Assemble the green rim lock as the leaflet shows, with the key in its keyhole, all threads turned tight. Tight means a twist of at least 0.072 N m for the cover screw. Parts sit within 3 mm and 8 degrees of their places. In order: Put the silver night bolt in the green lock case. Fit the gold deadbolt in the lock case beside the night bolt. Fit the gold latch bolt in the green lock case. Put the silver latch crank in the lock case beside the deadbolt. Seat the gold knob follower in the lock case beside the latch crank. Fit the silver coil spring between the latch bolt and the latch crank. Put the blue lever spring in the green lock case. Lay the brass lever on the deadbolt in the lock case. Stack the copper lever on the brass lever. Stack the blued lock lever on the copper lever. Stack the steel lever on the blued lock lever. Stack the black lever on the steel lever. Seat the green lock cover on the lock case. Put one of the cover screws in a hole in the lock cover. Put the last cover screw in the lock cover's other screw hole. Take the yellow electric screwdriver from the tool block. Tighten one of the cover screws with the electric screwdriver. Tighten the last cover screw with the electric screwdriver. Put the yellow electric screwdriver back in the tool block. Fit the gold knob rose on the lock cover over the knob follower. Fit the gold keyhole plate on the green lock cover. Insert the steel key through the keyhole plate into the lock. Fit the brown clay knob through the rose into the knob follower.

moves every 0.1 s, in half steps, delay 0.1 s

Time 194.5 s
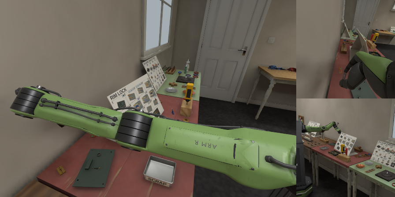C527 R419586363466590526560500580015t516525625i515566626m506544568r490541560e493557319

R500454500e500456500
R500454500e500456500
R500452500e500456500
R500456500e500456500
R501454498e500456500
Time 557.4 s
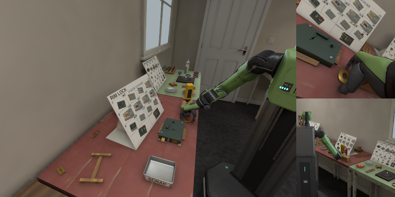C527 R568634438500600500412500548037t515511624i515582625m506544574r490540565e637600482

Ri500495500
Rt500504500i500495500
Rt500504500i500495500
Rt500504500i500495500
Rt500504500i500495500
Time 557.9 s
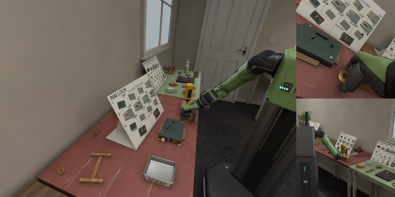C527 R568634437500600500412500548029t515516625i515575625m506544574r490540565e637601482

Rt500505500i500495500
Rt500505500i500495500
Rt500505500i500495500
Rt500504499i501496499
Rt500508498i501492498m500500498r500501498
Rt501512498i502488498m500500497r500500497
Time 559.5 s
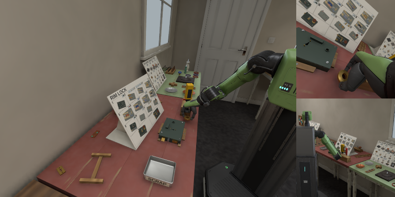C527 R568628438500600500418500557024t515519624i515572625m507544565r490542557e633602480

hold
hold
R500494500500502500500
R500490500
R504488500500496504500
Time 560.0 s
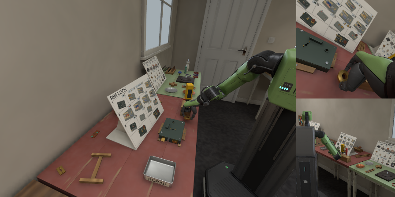C527 R568628438500600500418500558024t515519624i515572625m507545563r490542556e632602479

R507490504501484510500
R506492506501474514500
R500492507502468517500
R495492501500464516500
R489492499501462514500
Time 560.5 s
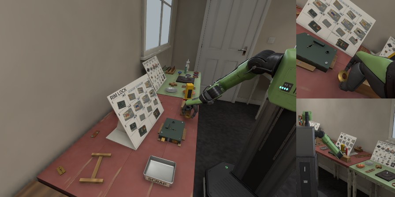C527 R567625439487599500408489539024t515519624i515572625m507545563r490542556e634588494

R485494494501462510500
R483492490502460508500
R480494486501460505500
R477492484501460503500
R471492481502460501500
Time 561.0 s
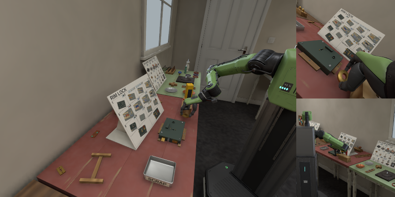C527 R563623437481598496402482508024t515519624i515572625m507545563r490542556e620561505

R466492478504460498500
R461490475505462496500
R455486470507462495500
R447482463510462494500
R443480458512466495500
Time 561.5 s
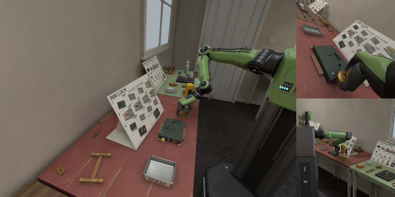C527 R554621430486599495405485474024t515519624i515572625m507545563r490542556e593528495

R448480461511474497500
R461482468508482498500
R479486481505490499500
hold
R500498500
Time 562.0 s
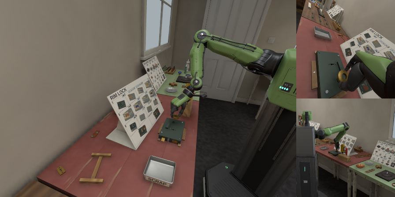C527 R544617423489599500411490456024t515519624i515572625m507545563r490542556e581513478

hold
hold
R500502500
R500508500e502512504
R500510500e502514504
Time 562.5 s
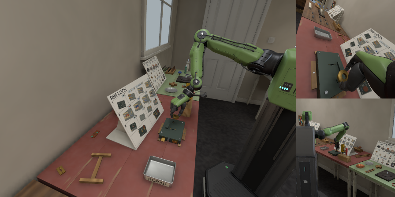C527 R544617423489599500411490456024t515519624i515572625m507545563r490542556e581514478

Re502510504
R501500498500500500500
hold
hold
hold
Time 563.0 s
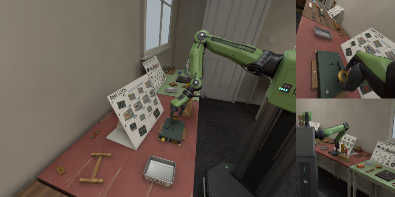C527 R544618423489599500411490456024t515519624i515572625m507545563r490542556e581515478

R497504498499496497500
R495510497501496494500
R494516499502500492500
R496520500504508493500
R497522501502516497500
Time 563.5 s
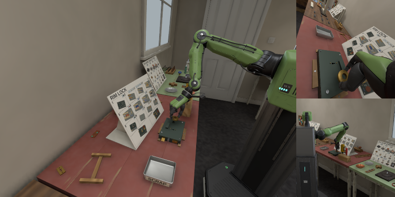C527 R543621423493600500411494456024t515519624i515572625m507545563r490542556e578513473

R498518499503520499500
R501514498502518501500
R501510498500512500500
R500506500
hold
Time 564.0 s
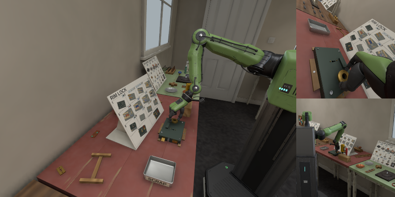C527 R543625423494600502405495468024t515519624i515572625m507545563r490542556e573513463

hold
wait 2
R500500500
R497502501499504502500
R496504502
R497504501500504500500
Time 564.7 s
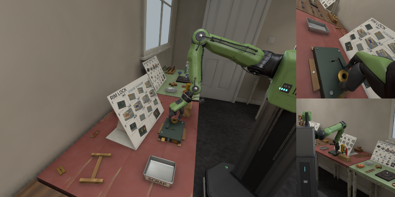C527 R542625423494600502405495470024t515519624i515572625m507545563r490542556e572513462

R497504501
R497502501500502500500
R500502500
hold
R503502499
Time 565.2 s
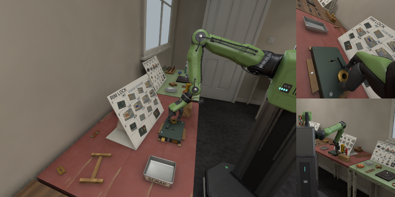C527 R542626423494600502404495471024t515519624i515572625m507545563r490542556e572513461

R503502499500502500500
hold
hold
R498502499
hold
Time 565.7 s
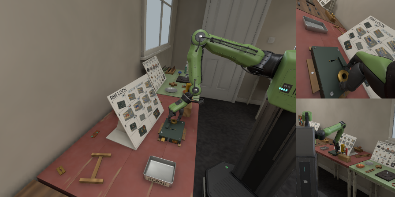C527 R542626423494600502404495472024t515519624i515572625m507545563r490542556e571513460

R500502500
R502502501500502500500
hold
R500500500500500500500
hold
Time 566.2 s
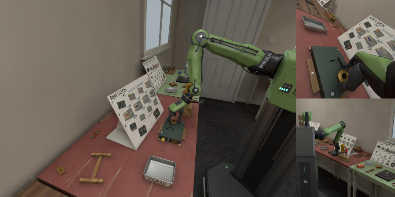C527 R542626423494600502404495473024t515520624i515572625m507545563r490542556e571513460

hold
hold
hold
hold
R498500499500500500500
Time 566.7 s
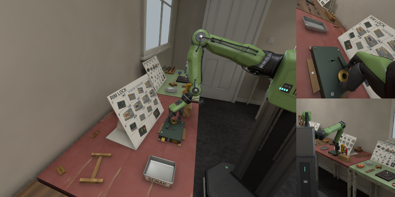C527 R542627423495600502404495472024t515519624i515572625m507545563r490542556e571513460

hold
hold
R499500502
hold
Rt501506499i501494499
Rt500499500i500499500
